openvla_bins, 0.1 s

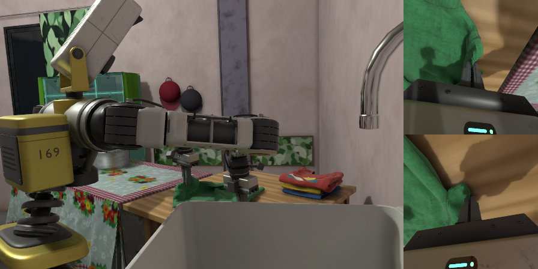R 137 250 1079, 12 98 18, 66 6 -75, 2. L -57 181 1268, 6 97 24, -67 -14 73, 3. Base. Camera 400, -5 -99 -12

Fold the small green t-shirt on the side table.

128 128 128 128 128 128 0 134 126 120 129 128 130 0 128 128 128
